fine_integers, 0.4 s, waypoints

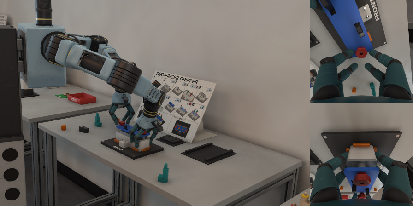R 408 -190 869, -10 33 -94, -95 -30 0, 52, tips 19 -33 131, 19 35 131, -19 35 131, -19 -33 131. L 369 -46 919, 0 0 -100, -99 13 0, 34, tips 18 25 130, 19 -24 130, -19 -16 129, -19 16 129. Base. Camera -195 -1597 1422, 41 88 -25, 91 -42 4
40754,-19011,86857,-23447,17179,4138,5162,1862,-3301,13057,1857,3482,13087,-1857,3472,13127,-1857,-3313,13089,36927,-4583,91870,-20726,23586,48,3353,1828,2523,13018,1857,-2450,13042,-1857,-1572,12865,-1857,1587,12864,0,0,0

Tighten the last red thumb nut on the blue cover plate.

40770,-19019,86892,-23433,17173,4121,3652,1862,-1378,12645,1957,382,12187,-1757,372,12227,-1757,-413,12289,35171,-5329,91877,-30130,8843,105,3424,1828,2493,13099,1857,-2542,13070,-1857,-2472,13065,-1857,2406,13048,6,8,-2
